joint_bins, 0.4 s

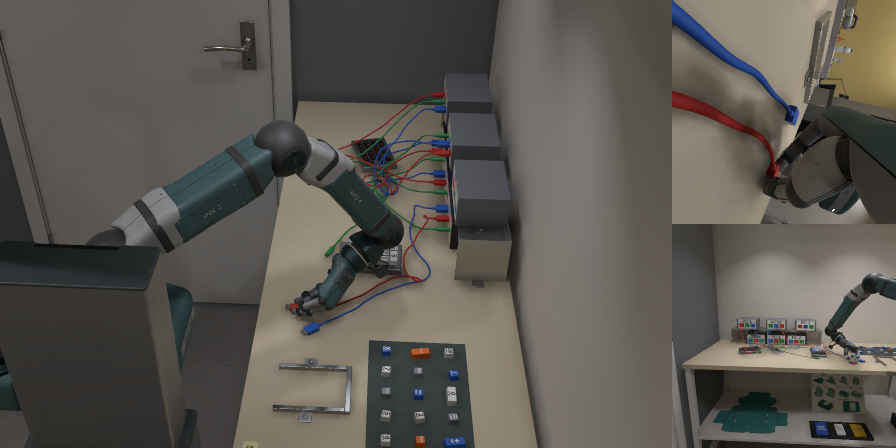R joints 55 63 82 96 113, 286 -278 12, 11 81 -58, -99 13 -1, 4, tips 15 33 125, 16 59 126, 7 44 67. Torso joints 665. Base. Camera -987 -426 1184, 80 5 -60, 6 -100 0

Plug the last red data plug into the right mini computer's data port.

128 126 129 129 128 0 129 139 124 130 119 124 128 129 126 128 128 128 128
